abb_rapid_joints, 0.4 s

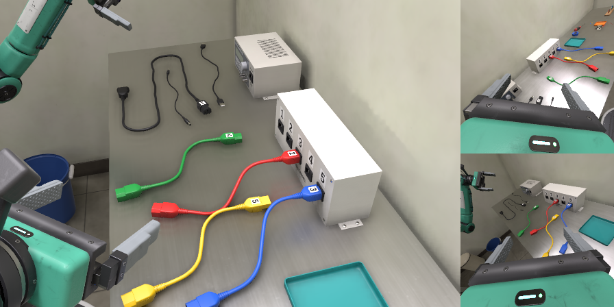R joints -10 32 40 144 -86 86 -14, 381 -307 277, 57 69 -44, 72 -68 -14, 110. L joints 14 33 15 122 -100 78 -54, 554 299 281, 61 -71 -36, -78 -45 -44, 110. Torso joints 701. Camera 412 -621 581, 27 73 -63, 93 -37 -2
T_ROB_R: MoveAbsJ [-10.1,32.4,40.4,143.6,-86.5,86.0,-14.4], vmax, fine, tool0;
T_ROB_R: g_MoveTo 110.0;
T_ROB_L: MoveAbsJ [13.6,32.9,15.3,121.9,-99.6,77.8,-54.5], vmax, fine, tool0;
T_ROB_L: g_MoveTo 110.0;
Set_torso [700.7];

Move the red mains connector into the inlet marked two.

T_ROB_R: MoveAbsJ [-5.5,31.7,32.9,140.6,-91.2,85.6,-8.5], vmax, fine, tool0;
